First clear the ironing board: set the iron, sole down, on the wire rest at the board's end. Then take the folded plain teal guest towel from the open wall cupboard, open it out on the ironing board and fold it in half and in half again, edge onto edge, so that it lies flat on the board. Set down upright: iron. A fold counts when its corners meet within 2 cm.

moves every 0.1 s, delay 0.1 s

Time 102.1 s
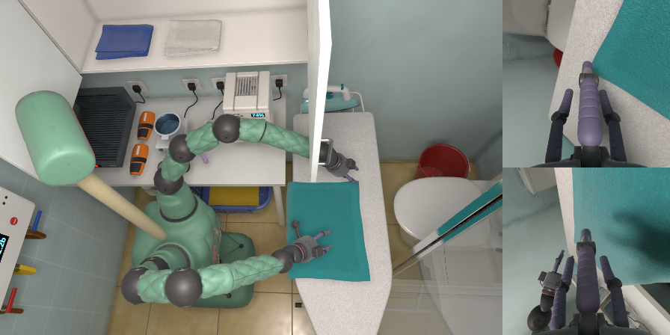C564 R527828333567561543467576444052e419740281 L561832396555584498443536426052e446748409

R478505524493500494500 L497495499501500499500
R478505524494499495500 L497495499
R480505521495499496500 L497496499501501500500
R484504516496500497500 L498497499501501500500
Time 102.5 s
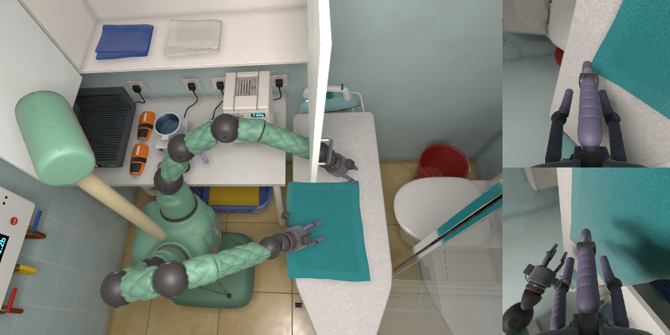C564 R520829340571560538472573438052e409748286 L560831396556583499443537427052e446748409

R487503513497500498500 L498498499501500500500
R489502512497500498500
R489502511497500498500e493506505 L498497499501500499500
R489502511497500497500e499501505 L498497499
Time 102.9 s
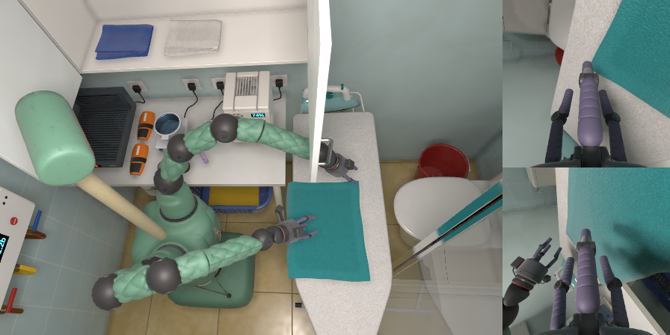C564 R515831347573559535475571434052e401755290 L560830396555583500443538427052e445747409

R489501511497500497500e500497504 L498497499
R488501513497499497500e500499505 L498497499501500500500
R482502521496499496500e499498508 L497497499
R472505533493499494500e498498514 L496496498502500500500
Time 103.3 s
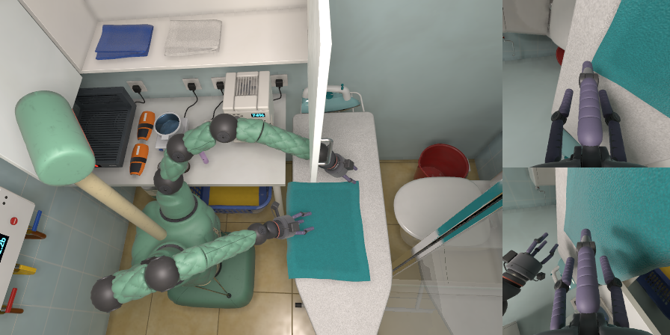C564 R512832351574558533477569431052e400754291 L560830396556583500443539428052e445747408

R464506543490500491500e500494521 L495495498502500499500
R459507548489500490500e505490528 L495495498502500499500
R461506547488500489500e509488534 L495495499502500499500
R464506544488499489500e513488540 L496495498503500499500
